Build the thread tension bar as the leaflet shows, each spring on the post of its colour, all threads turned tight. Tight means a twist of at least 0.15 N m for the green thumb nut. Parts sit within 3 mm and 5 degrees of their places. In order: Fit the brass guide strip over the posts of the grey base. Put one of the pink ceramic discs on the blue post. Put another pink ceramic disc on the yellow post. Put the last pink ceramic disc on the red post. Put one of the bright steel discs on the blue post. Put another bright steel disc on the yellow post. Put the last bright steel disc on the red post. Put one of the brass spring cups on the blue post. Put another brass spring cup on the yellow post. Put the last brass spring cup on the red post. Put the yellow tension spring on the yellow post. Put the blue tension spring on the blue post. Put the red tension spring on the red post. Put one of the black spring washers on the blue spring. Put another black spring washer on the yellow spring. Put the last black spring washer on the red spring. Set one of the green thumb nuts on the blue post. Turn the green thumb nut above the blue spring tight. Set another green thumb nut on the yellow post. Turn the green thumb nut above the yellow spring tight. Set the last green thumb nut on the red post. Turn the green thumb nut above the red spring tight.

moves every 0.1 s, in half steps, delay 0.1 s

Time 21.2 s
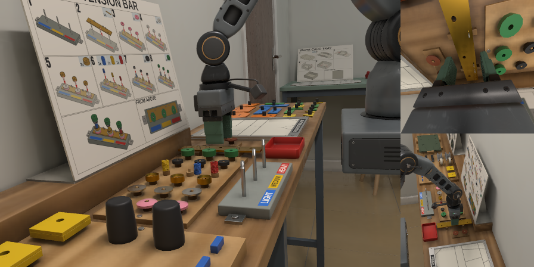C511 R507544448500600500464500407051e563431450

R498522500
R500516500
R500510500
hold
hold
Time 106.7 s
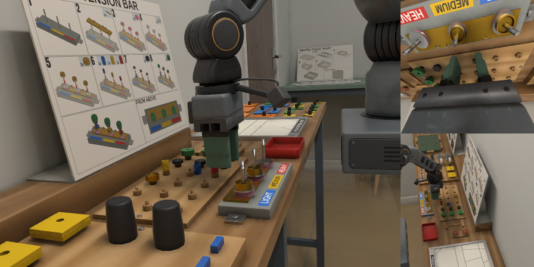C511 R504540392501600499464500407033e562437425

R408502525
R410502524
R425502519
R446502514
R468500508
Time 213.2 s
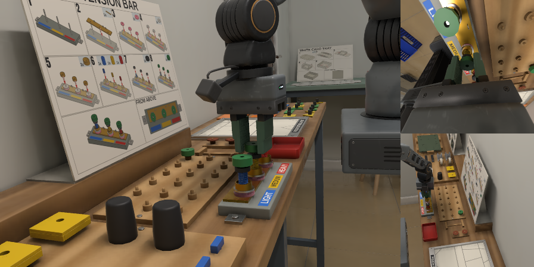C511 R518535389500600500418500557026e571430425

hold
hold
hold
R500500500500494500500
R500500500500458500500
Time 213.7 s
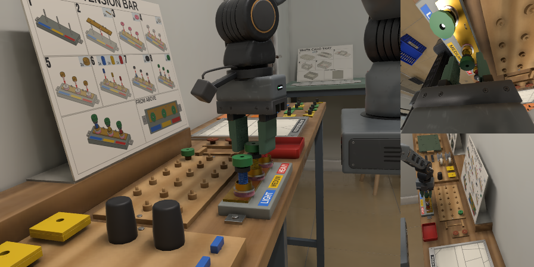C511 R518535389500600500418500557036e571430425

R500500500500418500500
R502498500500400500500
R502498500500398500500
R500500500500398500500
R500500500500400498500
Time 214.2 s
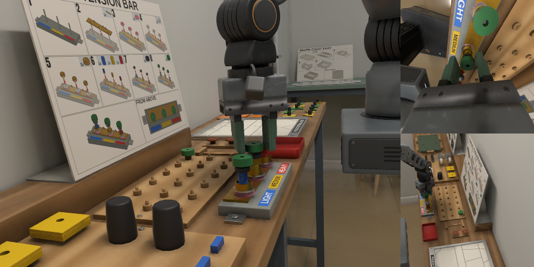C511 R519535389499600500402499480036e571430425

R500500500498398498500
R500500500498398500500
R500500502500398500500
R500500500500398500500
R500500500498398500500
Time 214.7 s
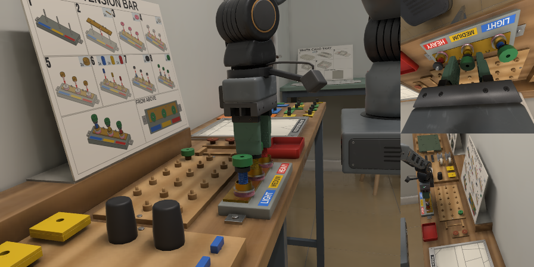C511 R519535389500600500462500407036e571430425

R500500500500398500500
R500500500500398500500
R500500500500398498500
R500500502500398500500
R500500500498400500500
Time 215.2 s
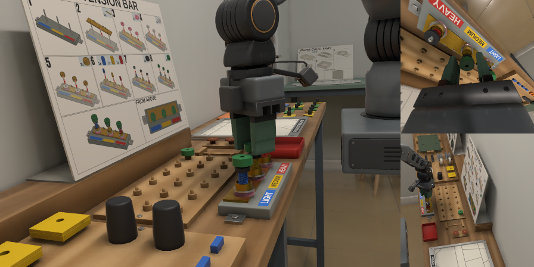C511 R519535389500600500556500417036e571430425

R500500500498398500500
R500500500500396500500
R500500500500396500500
R500498500500398500500
R500500502500398500500
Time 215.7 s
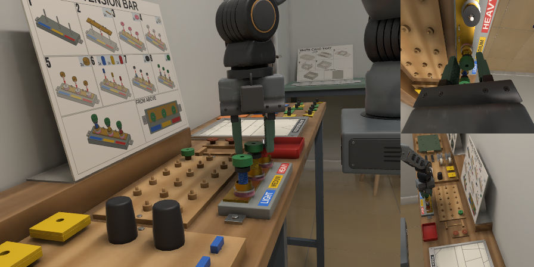C511 R519535388500600500600500501036e571430425

R500500500500398500500
R500500500500398500500
R500500500500400500500
R500500500498398500500
R500500500498396498500
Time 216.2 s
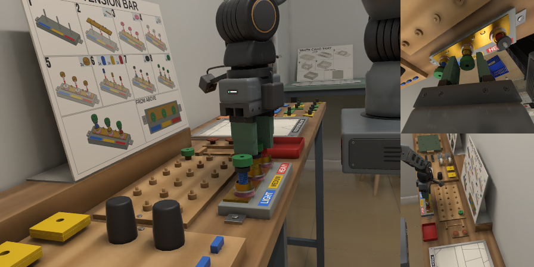C511 R519535388500600500555500583036e571430425

R500500502500398500500
R500500500500406500500
R500498500500442500500
R500500500500482500500
hold
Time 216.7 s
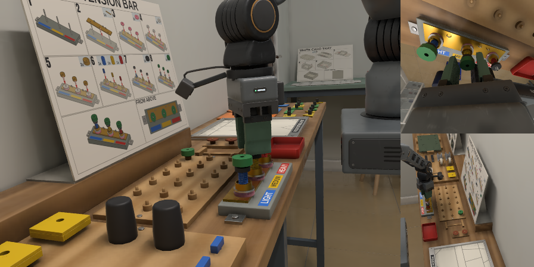C511 R518535389500600500484500599036e571430425

R500500500500500500494
hold
hold
hold
R500500500500500500494
hold
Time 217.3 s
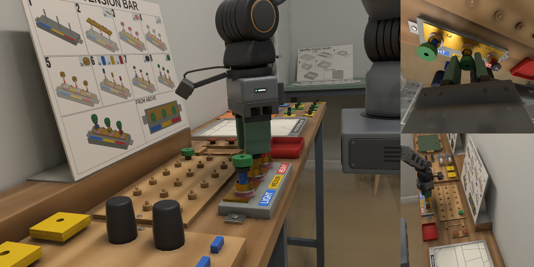C511 R518535389500600500483500599030e571430425

R500500500500500500494
hold
R500500500500500500494
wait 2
R500500500500544500500
R500500500500588500500
R500500500500600500500
R500500500500602500500
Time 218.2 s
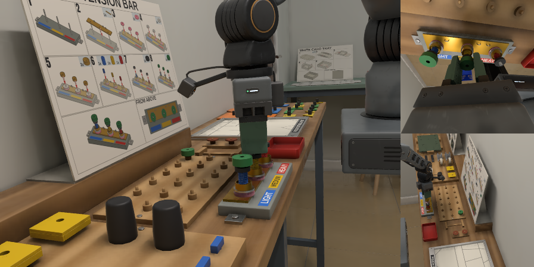C511 R518535389500600500516500599026e571430425

R500500500502602500500
R500500500502602500500
R500500500502602500500
R500500500502602500500
R500500500502600500500
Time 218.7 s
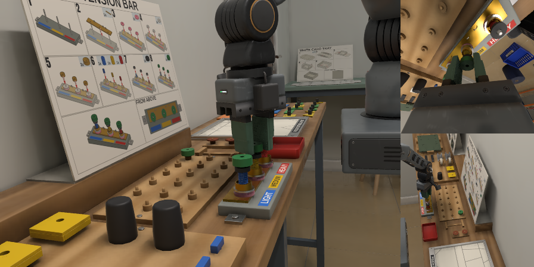C511 R518535389500600500591500541026e571430425

R500500500502600500500
R500500500502602500500
R500500500502602500500
R500500500502602500500
R500500500502602500500
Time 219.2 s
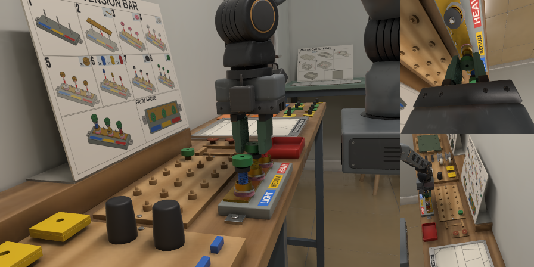C511 R518535389500600500585500447026e571430425

R500500500502604500500
R500500500502602500500
R500500500502602500500
R500500500502602500500
R500500500502602500500
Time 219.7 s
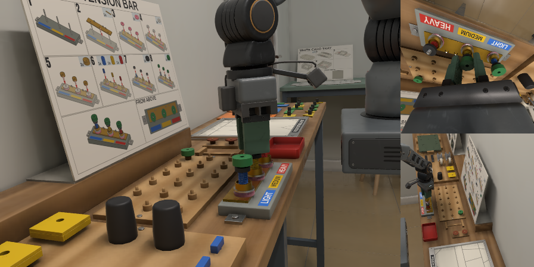C511 R518535389500600499503499400026e571430425

R500500500502602500500
R500500500502602500500
R500500500502602500500
R500500500502602500500
R500500500502604500500
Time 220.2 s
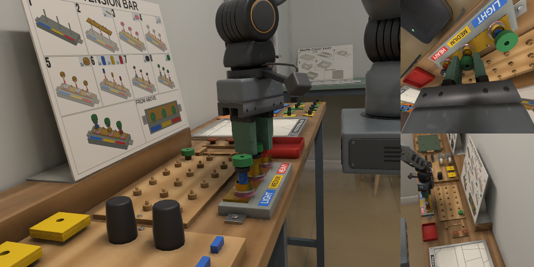C511 R518535389500600499419499441026e571430425

R500500500502602500500
R500500500502602500500
R500500500500600500500
R500500500500596500510
R500500500500558500500
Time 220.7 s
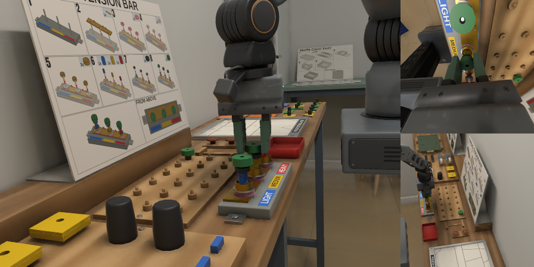C511 R518535389500600500406500535026e571430425

R500500500500520500500
hold
hold
hold
R502500500500492500500
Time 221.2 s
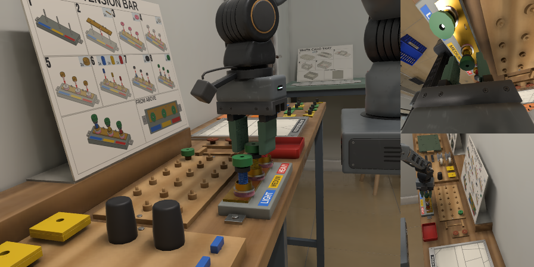C511 R518535389500600500419500558036e571430425

R502500500500456500500
R500500500500418500500
R500500500500402500500
R500500500500398500500
R500498500500400500500
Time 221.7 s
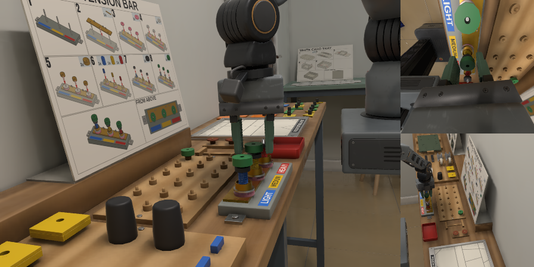C511 R519536389500600500400500509036e571430425

R500498500500400498500
R500500500500398498500
R500502502498398500500
R500500502498398500500
R500498500500398500500
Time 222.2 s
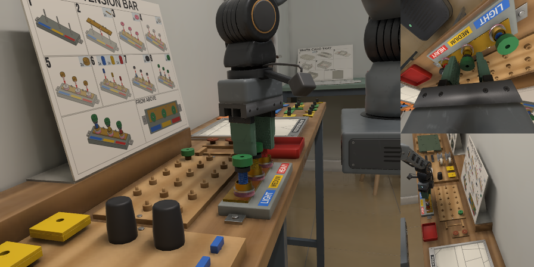C511 R519536389500600500437500422036e571430425

R500500500500398500500
R500500500500398500500
R500500500500398498500
R500500500500398498500
R500500500498400500500
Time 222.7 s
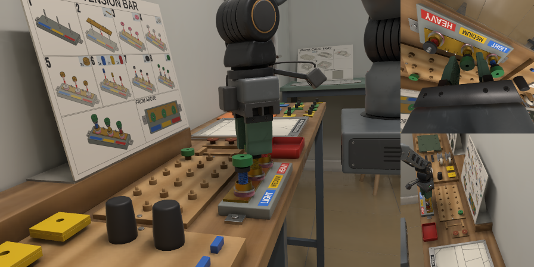C511 R519535389500600500530500405036e571431425

R500500500498400500500
R500500500500398500500
R500500500500396500500
R500500500500398500500
R500500502500398500500
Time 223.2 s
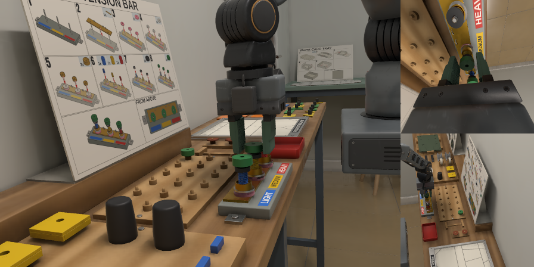C511 R519535388500600500596500471036e571431425

R500500500498398500500
R500500500498398500500
R500500500500398500500
R500500500500398500500
R500500500500398500500
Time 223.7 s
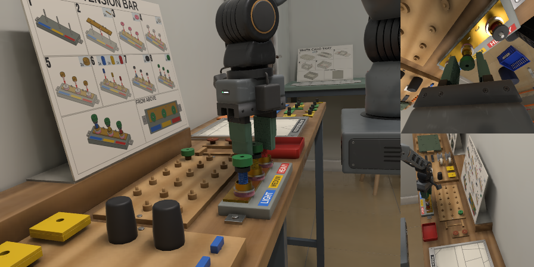C511 R519536389500600500577500564036e571431425

R500498502500398500500
R500498500500398500500
R500500500500406500500
R500500500500442500500
hold
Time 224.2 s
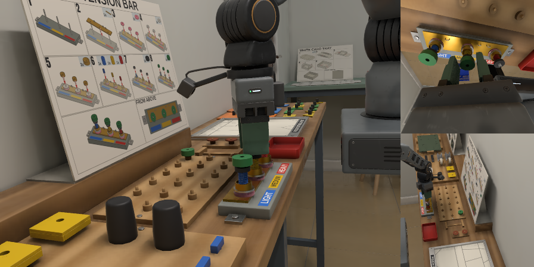C511 R518535388500600500492500600036e571430425

R500500500500498500500
R500500500500500500494
hold
hold
hold
hold
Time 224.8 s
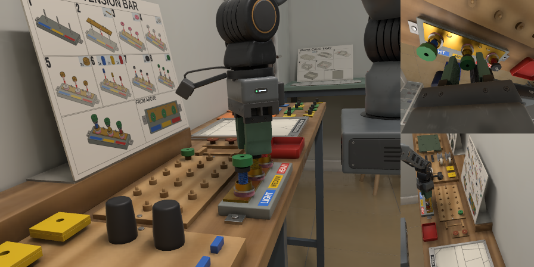C511 R519535388500600500483500599032e571430425

R500500502500500500494
hold
R500500500500500500494
hold
R500500500500500500494
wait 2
R500500500500544500500
R500500500500588500500
